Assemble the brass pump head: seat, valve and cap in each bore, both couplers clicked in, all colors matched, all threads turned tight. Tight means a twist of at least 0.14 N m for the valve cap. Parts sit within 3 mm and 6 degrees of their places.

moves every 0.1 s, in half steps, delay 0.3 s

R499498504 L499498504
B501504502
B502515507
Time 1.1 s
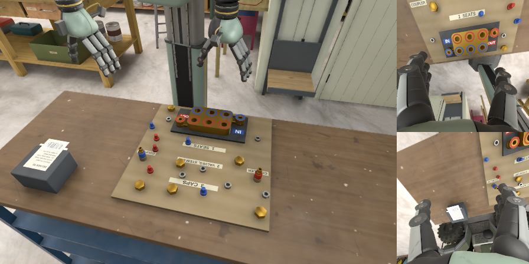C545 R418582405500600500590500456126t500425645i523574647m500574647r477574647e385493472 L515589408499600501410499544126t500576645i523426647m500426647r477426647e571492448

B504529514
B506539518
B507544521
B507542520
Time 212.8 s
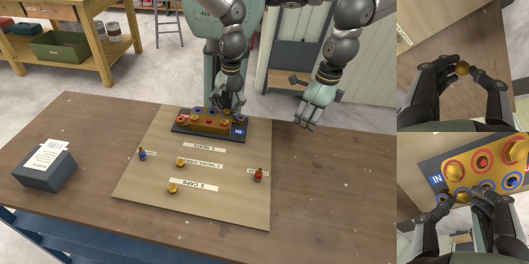C545 R521630411500600500403500524034t500474645i523524646m500525647r477524647e465509426 L581624385497600496568505573023t500520645i523485645m500479647r477484645e645537423

R498498502500392500500
R498504502500398498500e499510494
R498516502500410498500e493526485
R499520504500438500500t500503500i500497500m500496500r500496500e492532481
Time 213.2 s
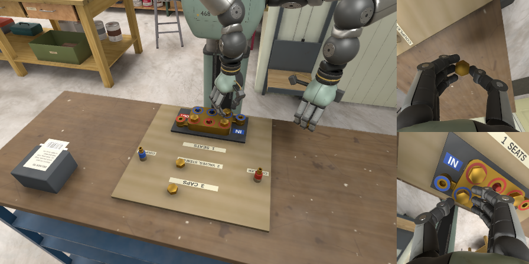C545 R521631411500600500416500446034t500474645i523524646m500525647r477524647e468506429 L581624385497600496568505573023t500520645i523485645m500479647r477484645e645537423

R498510502500472500500t500505500i500496500m500495500r500495500
Rm500495500r500495500
R498498502t500505500i500496500m500495500r500495500
Rt500505500i500496500m500496500
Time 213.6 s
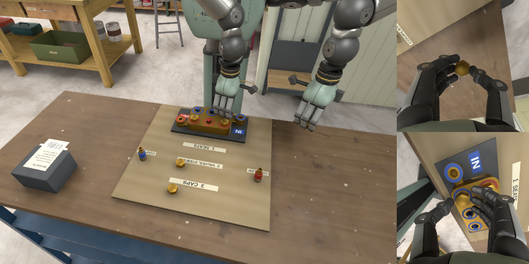C545 R521634411500600500458500409031t500474645i523523646m500523647r477523647e467511426 L581624384497600496568505573023t500520645i523485645m500479647r477484645e645537423

Rt500501500i500499501m500499500r500499500
Rt500503499i500501500m500497499r500499499
Rt500506498i500499499m500495498r500498499
Rt500509497i500498499m500494498r500497499
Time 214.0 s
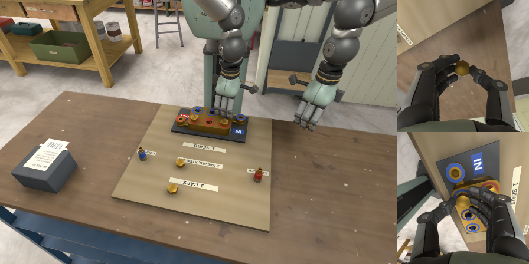C545 R521634411500600500459500409024t500478645i523519646m500520647r477517647e467511426 L581624385497600496568505573023t500520645i523485645m500479647r477484645e645537423

Rt500508497
Rt500509497i500497499m500494498r500497499
Rm500493498
hold
Ri500499500
hold
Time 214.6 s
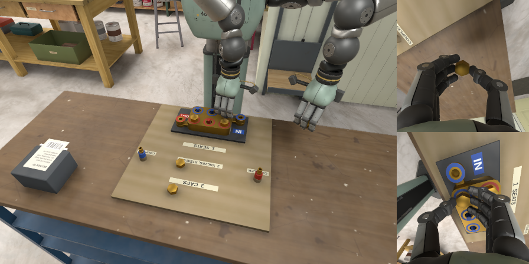C545 R521634411500600500458500409023t500480645i523516645m500520647r477513645e467511426 L581624385497600496568505573023t500520645i523485645m500479647r477484645e645537423

R498498502500514500500
R499498504500538500500
R501498504500570500500
R500498502500598500500
R500498502500612500500
R500498502500616500500
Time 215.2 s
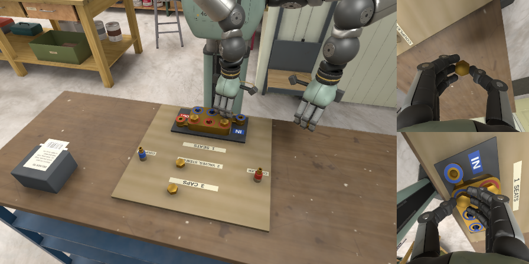C545 R521634411500600500441500419023t500480645i523516645m500521647r477513645e465513425 L581624385497600496568505573023t500520645i523485645m500479647r477484645e645537423

R500498502500618500500e485528487
R498498500500618502500t500507498m500491497r500499500
R498498500500618502500
R498498502500616500500
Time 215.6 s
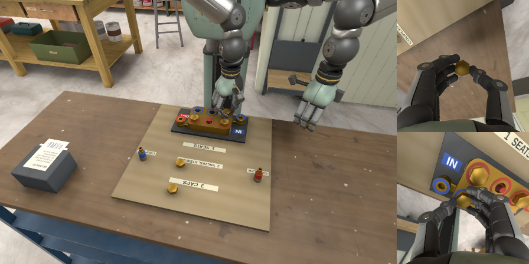C545 R521634411500600500401500489023t500481645i523516645m500521647r477513645e460519421 L581624385497600496568505573023t500520645i523485645m500479647r477484645e645537423

R498498502498616500500
R498498502500618500500e490528492
R498498502500618500500
R498498502500616500500
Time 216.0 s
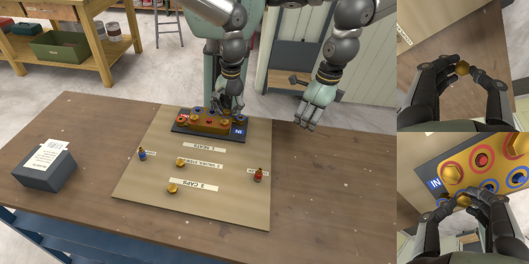C545 R521634411500600500428500570023t500481645i523516645m500521647r477512645e457526419 L581624385497600496568505573023t500520645i523485645m500479647r477484645e645537423

R498498502500618500500
R498498502500618500500e495516497
R498498502500618500500e500500500
R499498504500618500500e498506498
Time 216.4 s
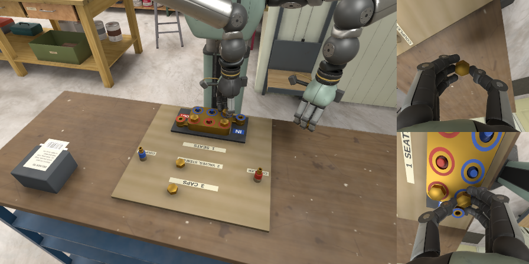C545 R521634410500600500508500600023t500481645i523516645m500521647r477512645e454533417 L581624385497600496568505573023t500520645i523485645m500479647r477484645e645537423

R499498504500618500500e500498500
R499498504500618500500e500500500
R501498504500620500500e506498501
R501498504500616500500e504496501
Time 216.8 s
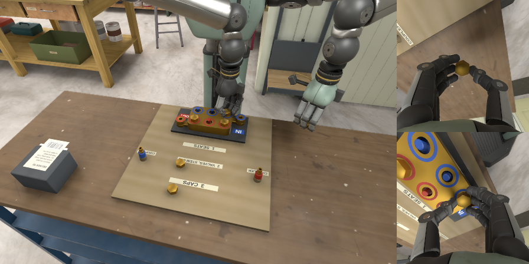C545 R520634411500600500582500557023t500481645i523516645m500521647r477512645e453533417 L581624385497600496568505573023t500520645i523485645m500479647r477484645e645537423

R501498504500612500500
R501498504500608500500e498502498
R500498502500582500500t500504499m500495499e504490501
R502498500500538500500t500501500m500500501
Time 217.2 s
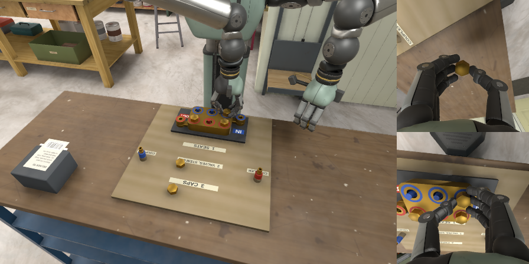C545 R520634411500600500596500473023t500481645i523516645m500521647r477512645e454534417 L581624385497600496568505573023t500520645i523485645m500479647r477484645e645537423

Rt500499500i500501500m500501500r500501500
hold
Rt500500499i500502500m500502499r500502500
Rt500500499i500502500m500502500r500502500
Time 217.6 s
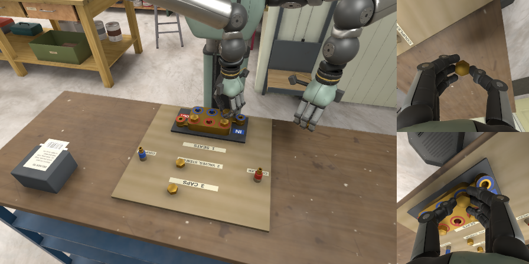C545 R521634411500600500573500432025t500479645i523516645m500521647r477512645e454532417 L581624385497600496568505573023t500520645i523485645m500479647r477484645e645537423

Rt500496499i500506500m500505500r500506500
Ri500506501m500504500r500509501
Rt500496500m500502500
Rt500498500i500503501m500499500r500506501
R497492505500482500500i500502501m500499500
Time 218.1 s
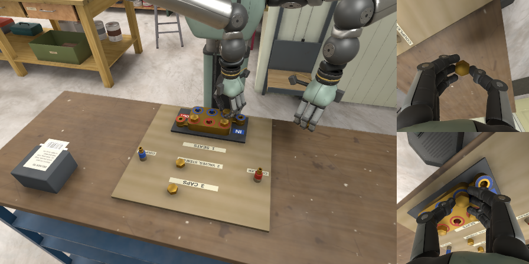C545 R521634411500600500574500432031t500476645i523519645m500524647r477516645e454533417 L581624385497600496568505573023t500520645i523485645m500479647r477484645e645537423

R497482505500450500500r500502501
R496480503500420500500e506466509
R498488502500402500500i500501500e510464510
R498494502500390498500e512468510
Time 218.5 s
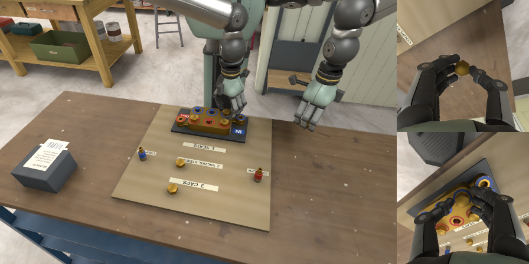C545 R521633411500600500580500440034t500474645i523523646m500525647r477523646e454531418 L581624384497600496568505573023t500520645i523485645m500479647r477484645e645537423

R498498502500388500500
R498498502500386500500
R498498502500386500500
R498498502500388498500e515468513
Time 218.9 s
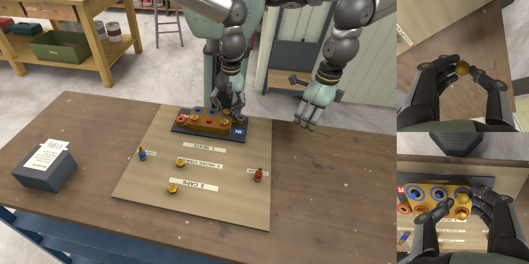C545 R521631411500600500599500511034t500473645i523524647m500525647r477524647e457523420 L581624385497600496568505573023t500520645i523485645m500479647r477484645e645537423

R497498505500386498500
R499498504500386500500
R498498502500386500500
R498500500500388500500e523472514
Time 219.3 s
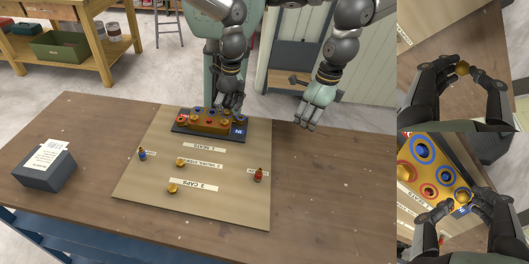C545 R521631411500600500557500582034t500473645i523524647m500525647r477524647e459517422 L581624384497600496568505573023t500520645i523485645m500479647r477484645e645537423

R498498502500388498500
R499498504500388498500
R498498502500386498500
R498498502500386500500
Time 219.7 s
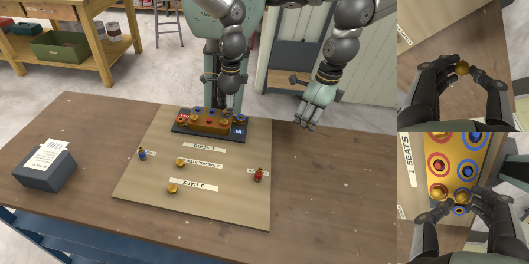C545 R521631411500600500476500597034t500473645i523524647m500525647r477524647e464511425 L581624384497600496568505573023t500520645i523485645m500479647r477484645e645537423

R496500503498388500500e514490508
R498500502500388498500
R498498502500386498500e500502500
R498498502500386500500e495506495
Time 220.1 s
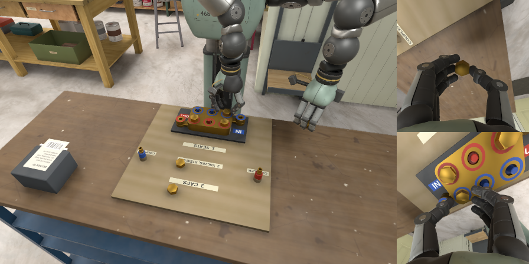C545 R521631411500600500411499546034t500473645i523524647m500525647r477524647e468507428 L581624385497600496568505573023t500520645i523485645m500479647r477484645e645537423

R498498502500388500500e499504496
R498498502500388500500e502500500
R498498502500388498500e502500500
R498506502500396498500
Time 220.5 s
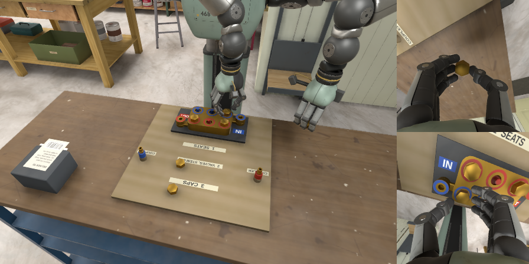C545 R521631411500600500407500463034t500473645i523524647m500525647r477524647e467507428 L581624385497600496568505573023t500520645i523485645m500479647r477484645e645537423

R496518503500408500500
R499520504500434500500t500503500i500496500m500496500r500496500
R500508502500470500500t500505500i500495500m500494500r500495500
R498500502i500495500r500495500
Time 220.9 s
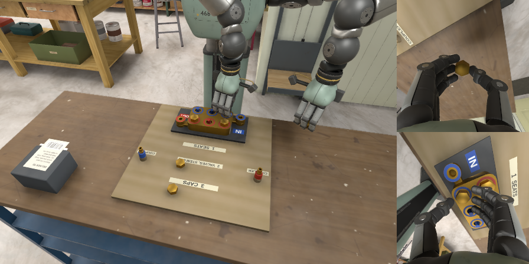C545 R521632411500600500462500407034t500473645i523524647m500525647r477524647e470506429 L581624385497600496568505573023t500520645i523485645m500479647r477484645e645537423

Rt500505500i500495500m500494500r500495500
Rt500505500i500496500m500499500
Rt500501499i500499499m500498499r500499499
Rt500504498i500499499m500496498r500499499
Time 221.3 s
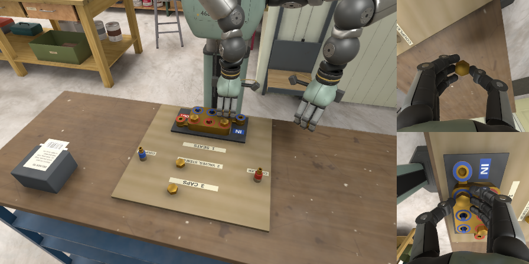C545 R521634411500600500483500401026t500477645i523520647m500521647r477520647e471506429 L581624384497600496568505573023t500520645i523485645m500479647r477484645e645537423

Rt500506498i500498499m500494498r500498499
Rt500507498r500497499
Ri500497499m500493498
Rt500507498
Rm500492498r500498500
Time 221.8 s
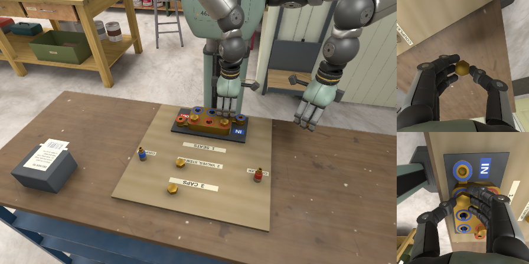C545 R521634411500600500483500402024t500479644i523517646m500521647r477516646e471506429 L581624385497600496568505573023t500520645i523485645m500479647r477484645e645537423

Ri500499500
R498498502500514498500t500510496i500497499m500490497r500497499
R501498504498540498500t500511496r500497499e474526483
R501498504500568500500m500489497
R500498502500594500500
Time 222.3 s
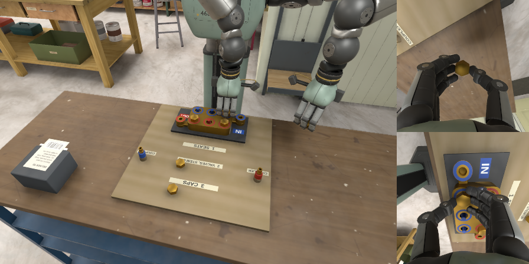C545 R521634411500600500481500402023t500480644i523514645m500521647r477514645e471507428 L581624385497600496568505573023t500520645i523485645m500479647r477484645e645537423

R500498502500610500500i500499500m500488497
R500498500500616500500r500499500
R498498500500616500500m500487496
R498498500500616500500i500499500
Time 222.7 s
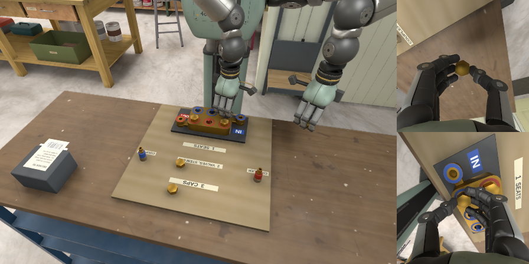C545 R521634411500600500431500428022t500481644i523512644m500521647r477511644e464513424 L581624384497600496568505573023t500520645i523485645m500479647r477484645e645537423

R498498500500616500500
R498498500500616500500
R498498500500616500500e488528490
R496498501500618500500
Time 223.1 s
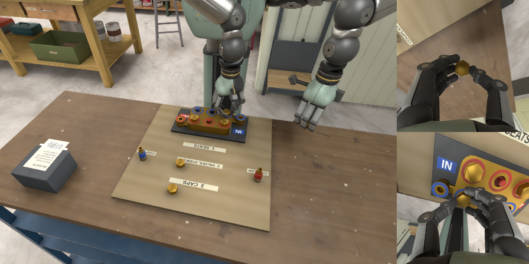C545 R521634411500600500400500506022t500481644i523511644m500521647r477510644e460521421 L581624385497600496568505573023t500520645i523485645m500479647r477484645e645537423

R496498501500616500500e490524492
R496498503500616500500e495516495
R496498503500618500500
R496498503500616500500
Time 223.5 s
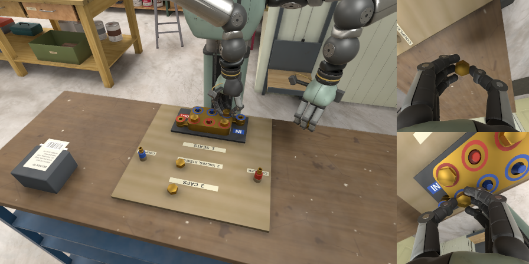C545 R521634411500600500440500580022t500481644i523511644m500521647r477510644e457527419 L581624385497600496568505573023t500520645i523485645m500479647r477484645e645537423

R494496503500616500500
R494498503500614500500e491524494
R494498503500616500500e498508498
R497498505500616500500e500498500
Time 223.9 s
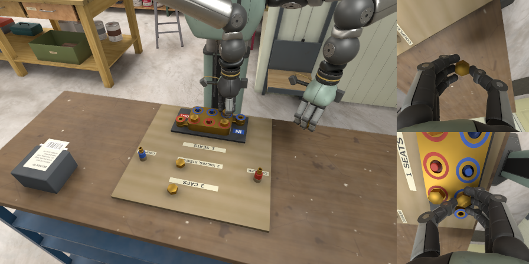C545 R521634410500600500524500597022t500481644i523511644m500521647r477510644e454532417 L581624384497600496568505573023t500520645i523485645m500479647r477484645e645537423

R497496505500616500500e500502500
R497496507502614500500e502494502
R497498507500608500500
R499498506500592500500e500508498
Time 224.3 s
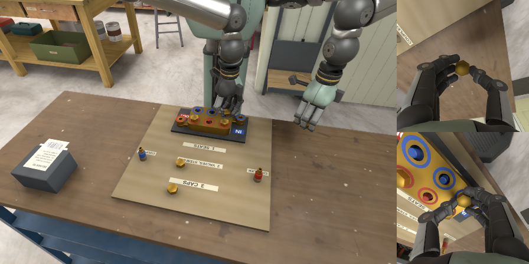C545 R520634411500600500589500545022t500482644i523511644m500522647r477510644e453533417 L581624385497600496568505573023t500520645i523485645m500479647r477484645e645537423

R499496506500574500500t500509497m500485496r500499500e502490502
R499496504500558500500e507486503
R499498504500548500500
R499498504500546500500
